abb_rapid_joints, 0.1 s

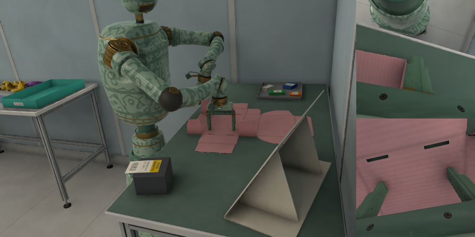R joints 64 24 -81 96 94 -107 12, 436 -83 15, 0 0 -100, -100 -2 0, 100. L joints 85 36 -107 125 112 -90 116, 273 125 63, -29 0 -96, -1 100 0, 0. Torso joints 344. Base. Camera 726 -1304 595, -35 86 -38, 94 33 -12
T_ROB_R: MoveAbsJ [63.8,24.2,-80.7,95.8,94.0,-107.0,12.5], vmax, fine, tool0;
T_ROB_R: g_MoveTo 99.8;
T_ROB_L: MoveAbsJ [85.2,36.1,-107.4,125.3,112.1,-90.4,116.2], vmax, fine, tool0;
T_ROB_L: g_MoveTo 0.0;
Set_torso [343.8];
Set_base [0.0,0.0,0.0];

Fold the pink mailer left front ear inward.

T_ROB_R: MoveAbsJ [63.1,24.1,-81.0,95.5,92.5,-106.3,12.4], vmax, fine, tool0;
T_ROB_L: MoveAbsJ [85.9,33.7,-106.6,121.9,115.5,-90.8,114.8], vmax, fine, tool0;
T_ROB_L: g_MoveTo 0.2;
Set_base [-0.1,0.0,0.0];
